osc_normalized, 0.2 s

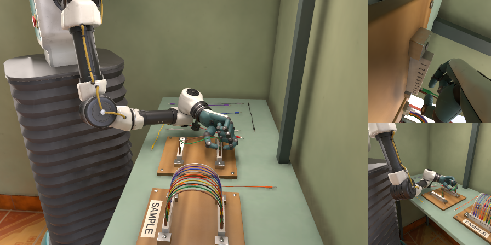R 288 -517 45, -53 -77 -35, 82 -57 0, 6, tips 16 31 106, 18 60 109, 7 44 66, -10 43 58, -22 41 51. Base. Camera -187 -1141 513, 44 78 -44, 87 -49 -1

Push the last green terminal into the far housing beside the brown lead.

[-0.004, 0.002, 0.049, 0.007, -0.004, 0.000, 0.90, 0.006, 0.018, -0.001, 0.000, 0.000, 0.000, 0.000, -0.001, 0.021, 0.000, -0.005, 0.011, 0.003, -0.002, 0.019, 0.000, 0.000, 0.000]
